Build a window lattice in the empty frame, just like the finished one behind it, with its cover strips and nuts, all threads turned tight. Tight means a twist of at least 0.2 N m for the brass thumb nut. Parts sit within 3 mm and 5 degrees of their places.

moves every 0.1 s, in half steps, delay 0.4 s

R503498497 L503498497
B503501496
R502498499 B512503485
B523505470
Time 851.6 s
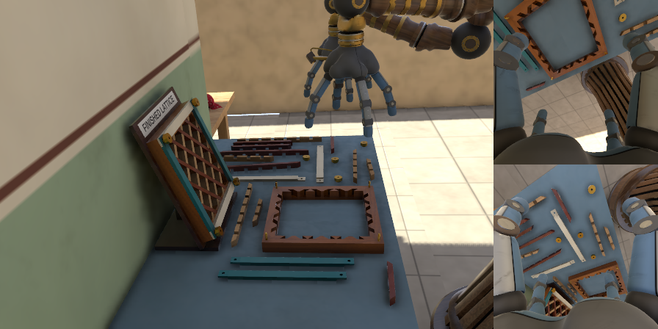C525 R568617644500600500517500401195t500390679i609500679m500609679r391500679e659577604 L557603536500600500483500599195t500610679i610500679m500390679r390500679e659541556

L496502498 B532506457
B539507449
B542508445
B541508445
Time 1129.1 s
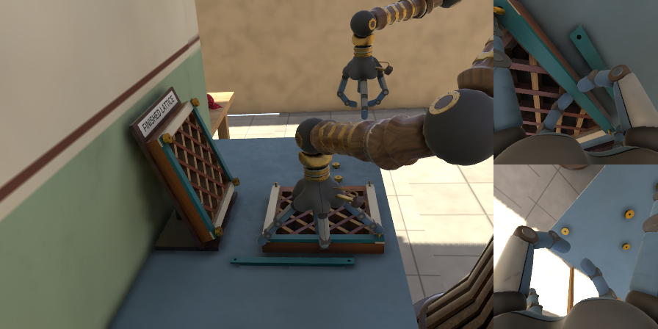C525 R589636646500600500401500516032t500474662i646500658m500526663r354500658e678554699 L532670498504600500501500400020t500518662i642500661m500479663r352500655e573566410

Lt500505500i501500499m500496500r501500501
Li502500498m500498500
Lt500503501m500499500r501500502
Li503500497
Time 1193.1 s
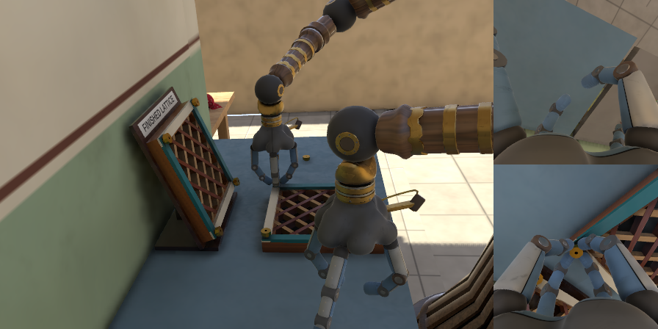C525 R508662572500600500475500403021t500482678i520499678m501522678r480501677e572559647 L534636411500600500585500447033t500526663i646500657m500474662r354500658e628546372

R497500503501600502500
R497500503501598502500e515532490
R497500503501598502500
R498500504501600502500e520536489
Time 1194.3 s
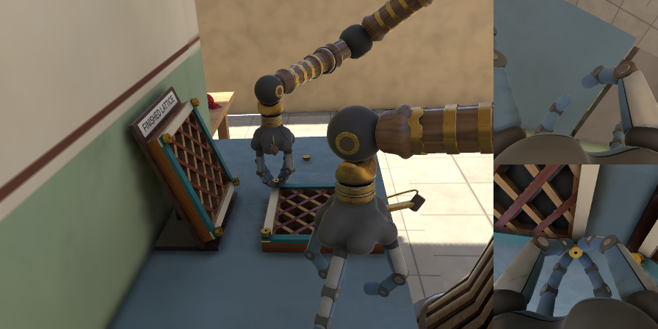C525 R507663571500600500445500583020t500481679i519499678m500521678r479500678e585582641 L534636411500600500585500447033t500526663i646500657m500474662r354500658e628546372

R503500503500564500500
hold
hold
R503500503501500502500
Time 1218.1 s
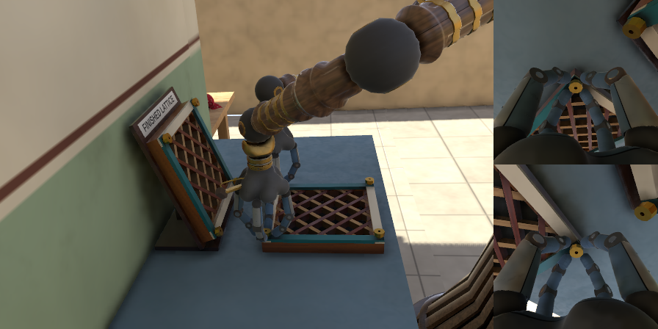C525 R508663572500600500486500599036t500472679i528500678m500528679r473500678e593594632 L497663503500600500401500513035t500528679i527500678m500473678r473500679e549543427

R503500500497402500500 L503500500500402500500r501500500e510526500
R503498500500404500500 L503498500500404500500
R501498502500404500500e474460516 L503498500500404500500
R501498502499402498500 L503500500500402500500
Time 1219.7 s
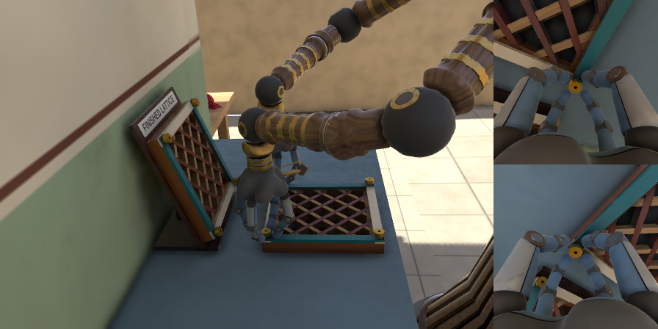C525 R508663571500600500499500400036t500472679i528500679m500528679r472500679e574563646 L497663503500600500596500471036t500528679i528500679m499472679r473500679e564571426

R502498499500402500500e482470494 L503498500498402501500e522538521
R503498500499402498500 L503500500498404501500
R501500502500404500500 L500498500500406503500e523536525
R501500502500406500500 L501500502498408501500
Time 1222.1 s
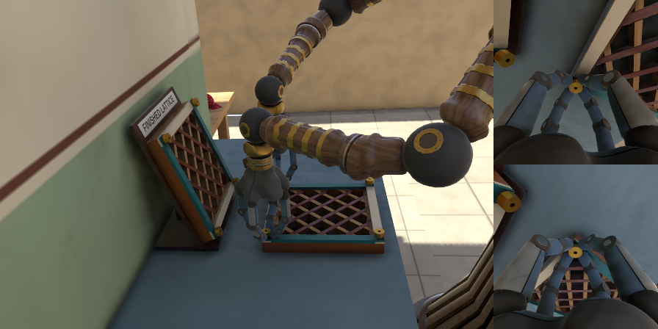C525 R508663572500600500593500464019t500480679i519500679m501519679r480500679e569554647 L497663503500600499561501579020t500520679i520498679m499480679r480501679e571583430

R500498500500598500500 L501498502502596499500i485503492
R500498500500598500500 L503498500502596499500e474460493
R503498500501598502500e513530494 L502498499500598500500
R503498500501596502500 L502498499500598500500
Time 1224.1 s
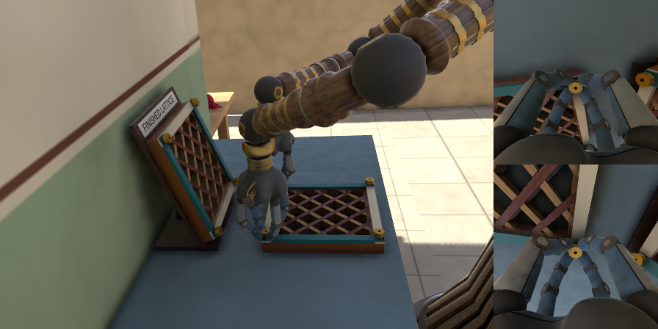C525 R507663572500600500444501583019t500480679i519500679m500519679r480500679e591591635 L497663503500600500404500471020t500519679i520500679m500480679r480499678e549544427

R504496499501584502500 L503496500500582500500e483468517
R503498500500548500500 L500496500500550500500
R502496499500514500500
hold
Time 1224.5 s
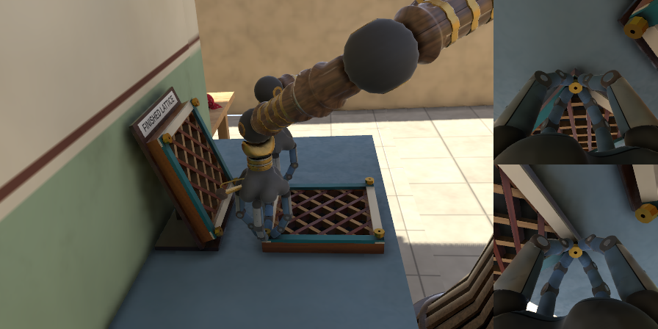C525 R507663572501600500514500599019t500480679i519500679m500519679r480500679e595597628 L497663503500600500409500542020t500520679i520500679m500480679r480499678e547539429

hold
Rt500507497i490499495m500489494r510501495 Lt500493496i489502494m502510494r510499495
Rt500502499i497500498m500497498r503500498 Lt500498499i497501499m500503499r503500499
R504496499501498502500t500499500i501500500m500501500r499500500 L503496500501498502500t500501500i501500500m500499500r499500500
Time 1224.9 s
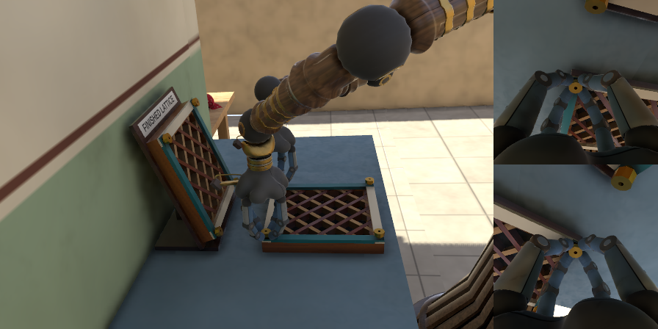C525 R508663572500600500543500590019t500480679i519500679m501519679r480500678e596599626 L497663503500600500426501567020t500520679i520500679m500480679r480499678e545537430

R503496500500496500500t500498500i501500500m500501500r499500500 L503496500501496502500t500501500i502500500m500499500
R503496500500492500500t500498500i501500500m500501500r498500500 L503496500500492500500t500502499i502500499m501499499r499500499
R503498500500486500500t500498500i502500500m500502500r497500500 L503498500500484500500t500502499i502500499m500498499r498500499
R503500500500470500500t500494500i506500499m500507499r494500500 L503500500500468500500t500506500i506500500m500494500r494500500e498504504
R501500502500450500500t500495500e484482518 L503500500500452500500r494500500
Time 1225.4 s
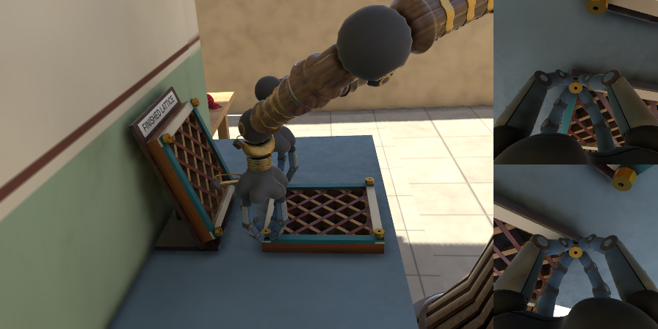C525 R508663572500600500542500591023t500479679i522501679m501521680r479500679e596599627 L497663503500600500425500567023t500521679i521500679m500478679r478500679e546537429

R501498502500428500500m499505499 L501498502500430500500r496500500e518546490
R501498502500412500500m499502500 L501498502500412500500m500499500
R503498500499408498500e476468527 L504500499500406500500
R501498502499406498500 L503498500500406500500
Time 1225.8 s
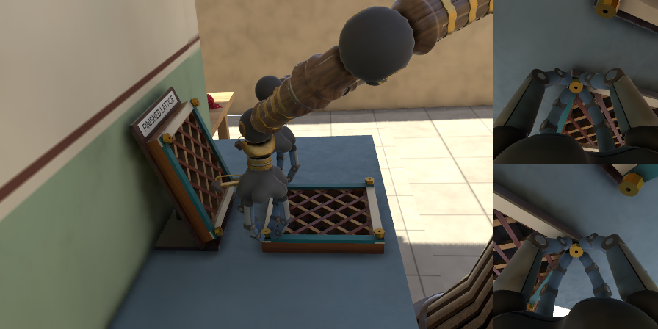C525 R508663571500600500525500597031t500474679i525501679m501525679r475500679e595597629 L497663503500600500414500551031t500526679i525500678m500475678r474499679e546537429

R500500503500406500500m500499500e476466527 L501500502500406500500
R501500502497406500500 L501500502498404501500
R503498500499406498500e476464522 L503498500498404501500e511526501
R503498500500404500500 L503498500500406500500
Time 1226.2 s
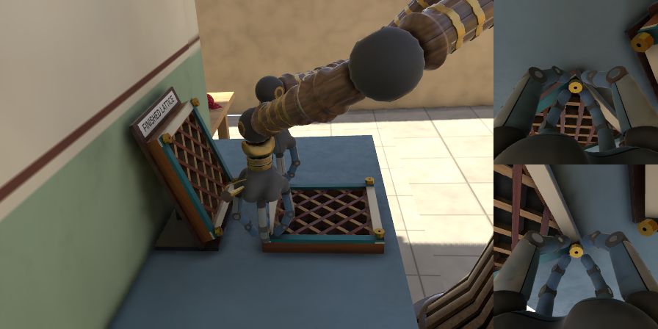C525 R508663571500600501459499591036t500472679i528501678m500528679r472500679e590590635 L498663503500600500401500487036t500528679i528500679m500472679r472499679e551547426

R501498502500404500500e475462517 L503500500500406500500e513528500
R501498502499406498500 L503500500500406500500
R501498502499406498500e476462515 L501498502500404500500
R503498500499402498500 L501500502500402500500
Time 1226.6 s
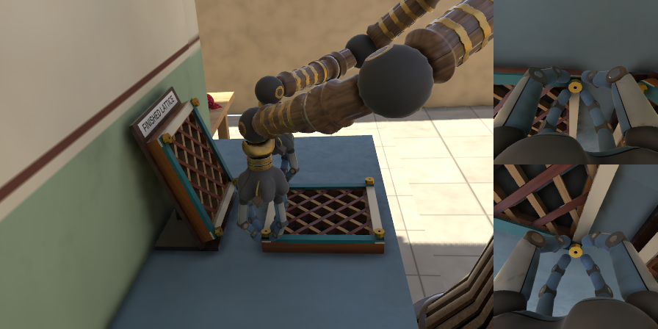C525 R508663572500600501409499541036t500472679i528501678m500528679r472500679e586583640 L497663503500600500435500424036t500528679i528500679m500472679r472499679e554553425

R503496500499400498500 L503500500498400501500e517534505
R503498500500400500500 L503500500498400501500
R500498500500402500500e477462506 L501498502500400500500e519536508
R502498499499402498500 L503498500500400500500
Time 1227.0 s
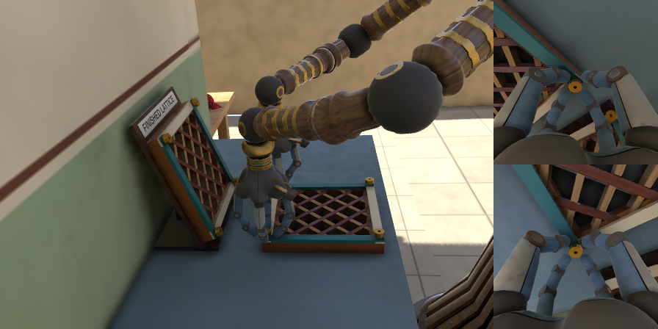C525 R508663572500600500405500468035t500472679i528501678m500527679r472500679e581575644 L497663503500600500503500400036t500528679i528500679m500472679r472499679e558560424

R501498502499400498500e478462502 L503500500500402500500e520536509
R503500500500400500500 L503500500500402500500
R501498502498402501500 L503498500498402501500
R503498500500404500500e482468500 L503500500498404501500e521540516
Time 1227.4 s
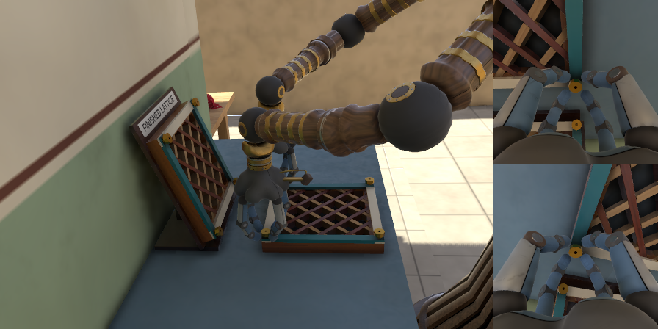C525 R508663572500600500454500411035t500472679i528501678m500527679r472500679e576567646 L497663503500600500572500431036t500528679i528500679m500472679r472499679e562569425

R501498502500404500500 L501500502500404500500
R501498502500404500500 L501500502500404500500e522538521
R503500500500406500500 L503500500498406501500
R503498500499406498500e485472494 L503498500498406501500e523536522
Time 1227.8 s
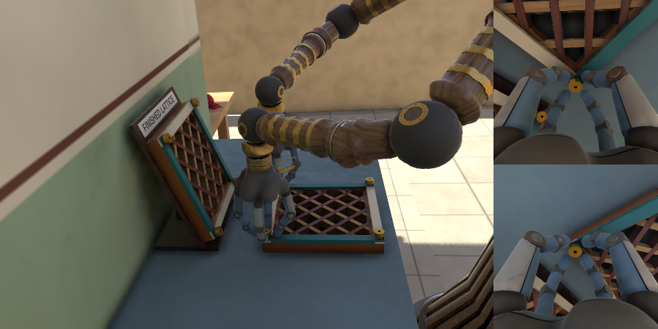C525 R508663572500600500528500404035t500472679i528501678m500527679r472500679e572559647 L498663503501600500600499500036t500528679i528500679m500472679r472499679e568577428

R503498500499406498500 L503498500498406501500
R500496500500406500500 L501498502498406501500e521534526
R503500500500414500500 L503500503498414501500
R501498502498450501500 L503500500498450501500
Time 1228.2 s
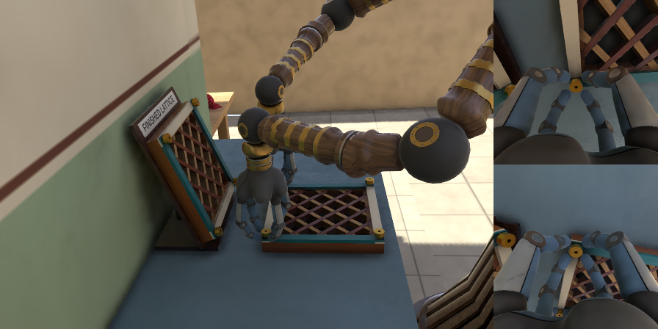C525 R508663571500600500586500448035t500472679i528501678m500527679r472500679e569553646 L497663503501600500574499567036t500528679i528500679m500472679r472499679e574586432

hold
R503500500500498500500
L501498502500500500500
hold
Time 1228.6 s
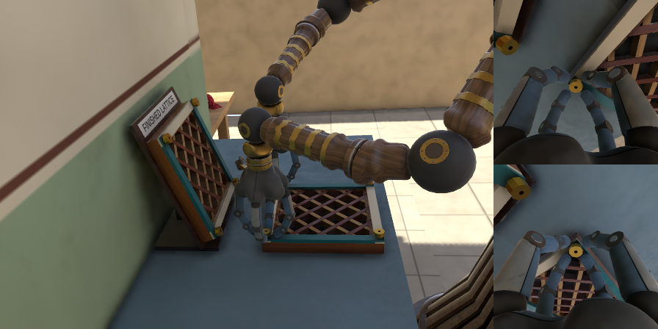C525 R508663572500600500599500511035t500472679i528501678m500527679r472500679e567549646 L497663503501600500517500598036t500528679i528500679m500472679r472499679e578593437

hold
Rt500504500i498499500m500497500r503500500 L503500500t500496500i497500500m500503500r503501500
R503500500500502500500t500505500i496499500m500495500r505500500 L503500500501502502500t500495500i495500500m500505500r504501500
Rt500505500m500495500r505500500 Lt500495500i495500500r504500500
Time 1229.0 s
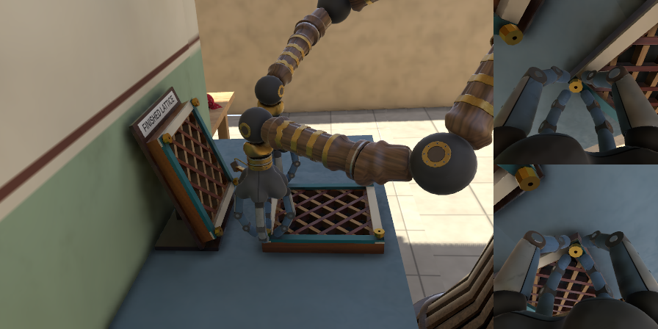C525 R508663572500600500599500514035t500472679i528501678m500527679r472500679e567549646 L497663503501600500515500599036t500528679i528500679m500472679r472499679e578593438

R501498502500502500500t500505500i496500500m500495500r505500500 L502498499500502500500t500495500i495500500m500505500r505500500
R501498502500504500500t500505500i496500500m500495500r505500500 L503500500500504500500t500495500i495500500m500505500r505500500
R503500500500508500500t500500499i496500501m500495500r505500500e497496497 L503500500500508500500t500495500i495500500m500505500r505500500
R503500500500518500500t500499499i496500500m500499499r501500499 L503498500500518500500t500500499i494500500m500505500r505500500
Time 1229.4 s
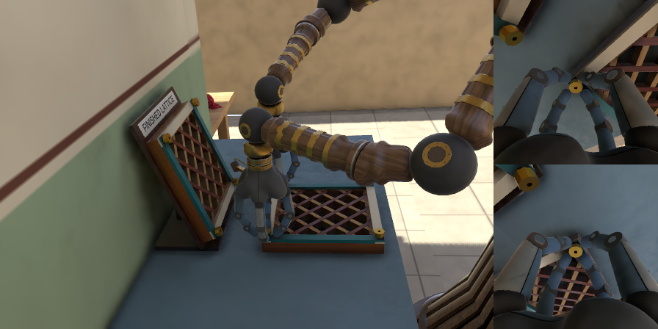C525 R508663572500600500599500513027t500477679i525500678m500524679r476500679e567550646 L497663503500600500516500599027t500523679i524500679m500476679r475500679e578593437

R503500500500534500500t500504498i498500499m500496498r504500498 L502498499500534500500t500497499i497500499m500502499r501500500e484482490
R501500502501562502500t500509497i493501495m499491495r509500495 L502500499500562500500t500493496i492500495m500508495r506500496
R500500500501584502500t500512495i488501493m499486493r515499493 L501500502500586500500t500489495i487500492m501513493r512499493e471462477
R503498500500594500500t500511495i487501493m499485492r516498492 L503498500500596500500t500488494i484501491m501515492r515499492
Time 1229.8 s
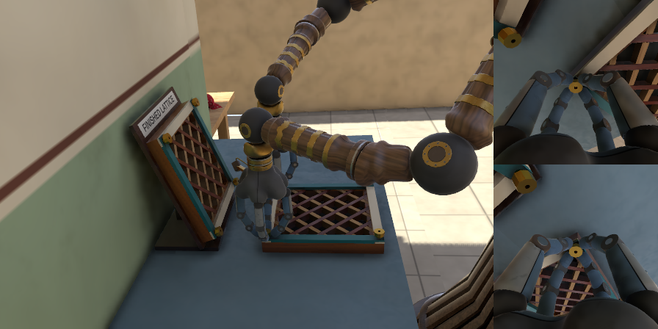C525 R508663572500600500600500505024t500478679i522499680m500521680r479500680e567549646 L497663503500600500523500597021t500520680i520500680m500480680r479500679e578592437

R503498500500596500500m498485492e511524501 L502498499500598500500e470456478
R503498500500596500500 L502498499500598500500i485502492m501515492
R503498500500594500500 L502498499500598500500e471456483
R503498500500594500500 L502498499500596500500
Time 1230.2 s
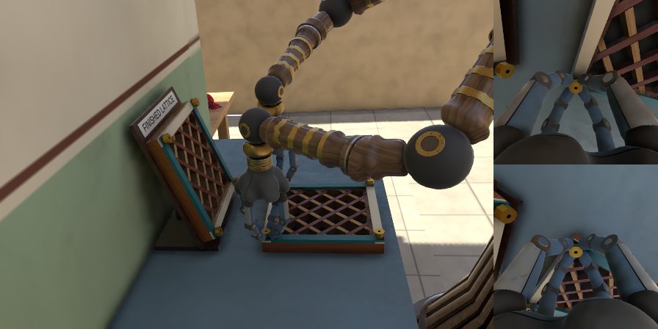C525 R508663572500600500586500449019t500481679i520500678m501519679r481502679e569554647 L498663503500600500574500567019t500519679i519499679m499480679r480500678e573585432

R503498500500596500500e512526496 L500498500500596500500e471456490
R503498500500598500500 L500496500502598499500
R503498500500598500500 L500498500502602499500
R503498500500598500500m497485492r515496492e514532491 L500498500500602500500e472458497
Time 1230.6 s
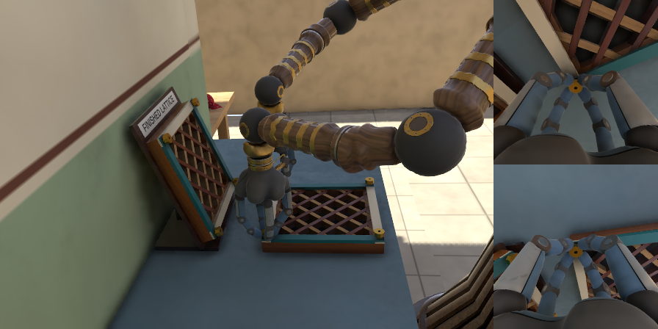C525 R508663572500600500530500405019t500481679i520499678m501519679r481501679e573561647 L498663503500600500600500499018t500519679i519500679m500481679r481500678e567576427

R503498500500596500500 L500496500500598500500
R503498500500596500500 L500496500500598500500e476460499
R502498499500596500500 L501496502500598500500
R502498499500596500500e516532485 L501498502500596500500e477464503
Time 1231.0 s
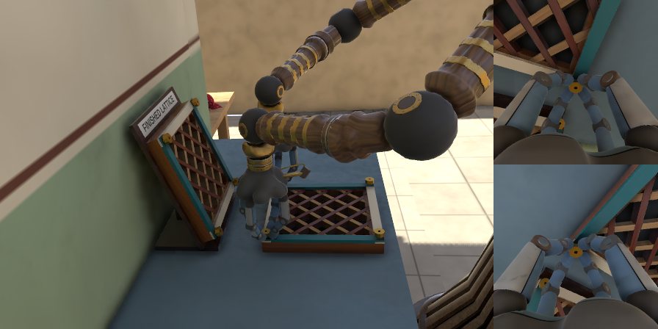C525 R507663572500600500456500410019t500481679i520500678m501519679r481501679e576567646 L498663503500600500571500429018t500519679i519500679m500481679r481500678e562567425

R503498500500596500500 L501498502500596500500
R503498500501594502500 L501496502500598500500
R502498499501594502500e516532482 L503496500500598500500e481466505
R502498499500596500500 L503498500501598502500
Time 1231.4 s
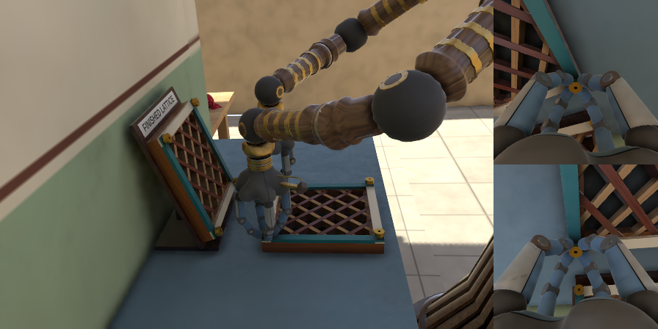C525 R507663572500600500407500463019t500481679i520500678m500519679r481500679e581575644 L498663503500600500503500400018t500519679i519500679m500481679r481500678e557559425

R503498500500596500500 L501496502500598500500
R503498500501594502500e519532479 L501496502500598500500e482470510
R503498497501594502500 L501496502500596500500
R503498497501596502500e518530475 L503496500500596500500
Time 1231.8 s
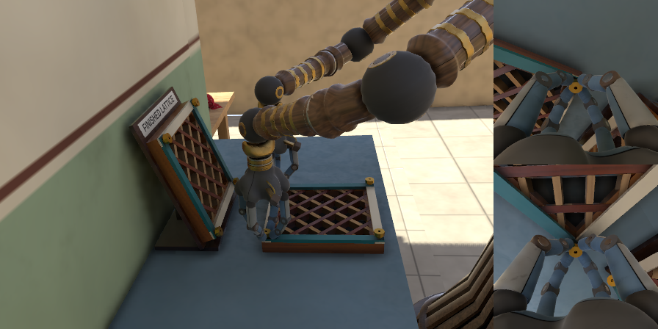C525 R507663572501600500406501535019t500481679i520500678m500519678r481500679e585583640 L497663503500600500434500425018t500519679i519500679m500481679r481500678e553552425

R502498499501594502500 L503496500500596500500
R502498499501592502500 L503496500500594500500e486476511
R502498499500590503500 L502496499500592500500
R502498499501590502500e517524473 L501498502500592500500e484474513
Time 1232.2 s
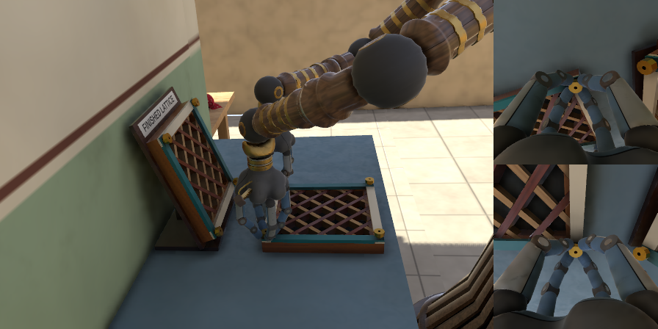C525 R508663572501600500455500589019t500481679i520500678m500519679r481501679e590590635 L497663503500600500401500490018t500519679i519500679m500481679r481500678e550546426

R503498500501566502500 L503496500500568500500e484470513
R502498499501528502500 L503496500500530500500i485502491m502515491r513499492
Rt500509495i490501494m497488494r513496493
R503498500500500500500t500508496i492501496m497489495r511496494
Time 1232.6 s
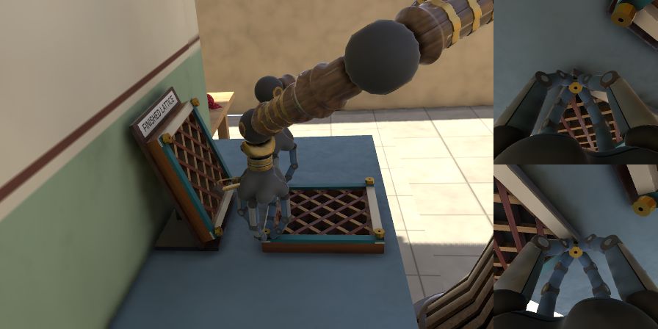C525 R508663572500600500523500597019t500481679i520500678m500519679r481501679e595597629 L497663503500600500419500558018t500519679i519500679m500481679r481500678e547540428

Rt500509496i490500495m497488494r513496493
Rt500507496i492500496m497490495r511497494
hold
hold
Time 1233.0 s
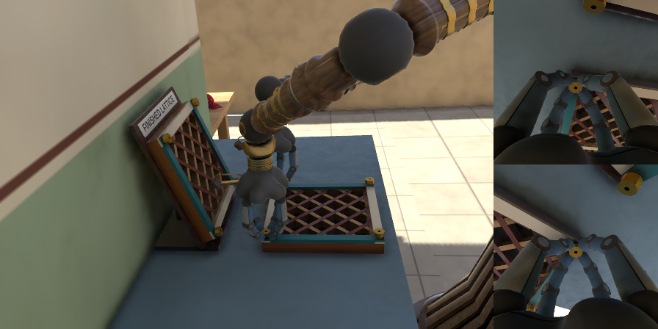C525 R508663572500600500535500594019t500481679i520500678m500520679r481500679e596598628 L497663503500600500427500569018t500519679i519500679m500481679r481500678e546538429

Rt500508496 L502494499
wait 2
Rt500506497i494500497m498493496r508498496 L502492499t500492496i489501495m501511495r509500496
R502496499t500502499i498500499m499498499r502499499 Lt500498499i497500499m500503499r503500499
R502496499500498500500t500499500i501500500m500501500r499500500 L502492499500498500500t500501500i501500500m500499500r499500500
R503496500500496500500t500498500i501500500m500501500r499500500 L502494499500496500500i501500499m500499499r499500499
R503498500500492500500t500498500i502500500m500501500r499500500 L503496500500492500500t500501499i502500499m500498499r499500499
R503498500500486500500t500498500i502500500m500502500r498500500 L503498500500486500500t500502499i503500499m500498499r499500499
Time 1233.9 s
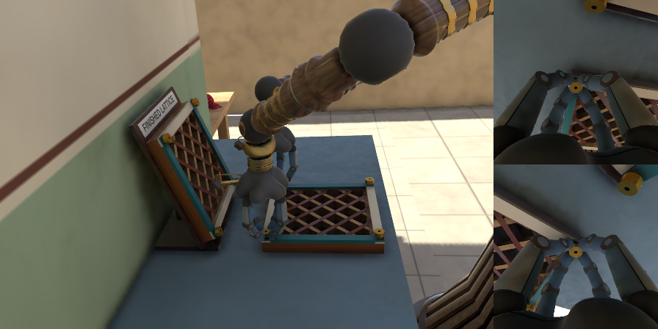C525 R508663572500600500535500594020t500480679i520500678m500520679r480501679e595598628 L497663503500600500427500568020t500519679i520500679m500480679r480500679e546538429

R501500502500470500500t500494500i507500500m500507500r493500500 L503500500500470500500t500507499i506500500m500494500r494500500
R501500502498450501500m500506499e488482517 L503500500500450500500t500507500i506500501r493500501e501508502
R501498502498426501500i504500501 L503498500500430500500t500505500r495500501
R501498502500408500500m500501500e476470527 L501498502500414500500t500501500r499500500
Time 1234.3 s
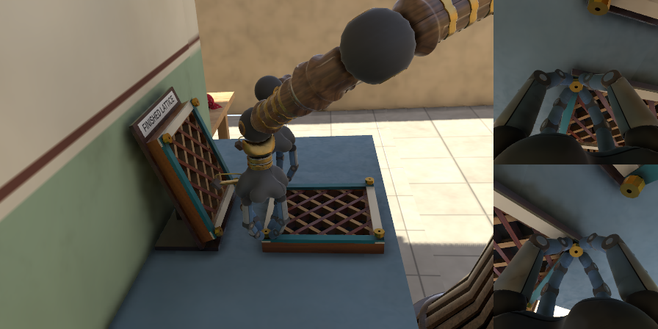C525 R508663572500600500529500596025t500478679i523500678m500522680r478501679e595597628 L497662503500600500422500563024t500522679i521500678m500478678r478500678e546538428

R503498500500402500500r500499500 L501500502500406500500
R503498503500402500500i499500500e474464529 L503500500500406500500e507520499
R501498502500400500500 L503498500500406500500
R501498502499400498500e472460523 L504498502500406500500
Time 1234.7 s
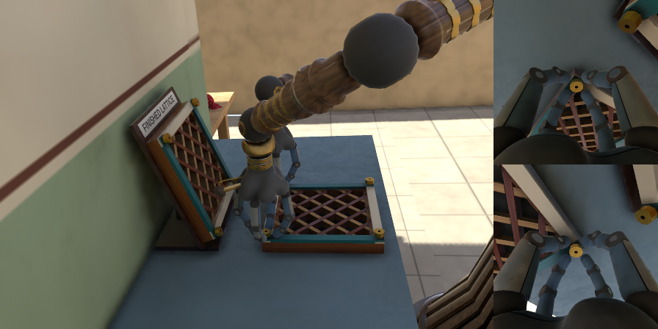C525 R508663571500600500475500597036t500473679i529500679m500528679r472501679e592592633 L497662503500600500401500517036t500528679i527500679m500473679r472500679e548541427

R503498500499400498500 L503500500500406500500
R501498502499400498500e474460519 L501498502498406501500e508524501
R501498502499400498500 L503498500500404500500
R501498502500400500500e476460515 L501498502500404500500e511526501
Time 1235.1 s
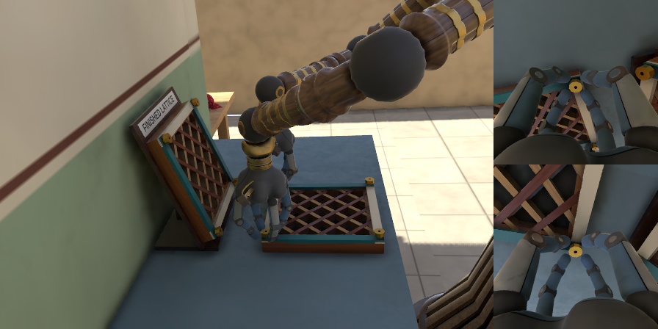C525 R508663572500600500415500552036t500472679i528500679m500528679r472500679e587585639 L498663503500600500416501447036t500528679i527500679m500473679r472500679e550546425

R503498500500402500500 L503500500500406500500
R503498500499402498500e476462509 L503500500500406500500
R503500500499400498500 L503500500500406500500
R501498502500400500500e477464506 L500498500500406500500e512530506
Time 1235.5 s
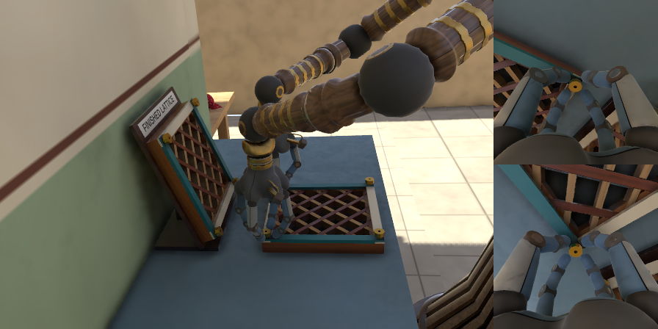C525 R508663572500600501403500477036t500472679i528500679m500528679r473500679e581576644 L497662503500600500474500404036t500528679i527500679m500473679r472500679e553552424

R500498500500400500500 L501498502500406500500
R500498500499402498500e478466502 L503500500500408500500e515532506
R503498500499404498500 L503500500500410500500
R501498502500406500500e483468501 L501498502498410501500
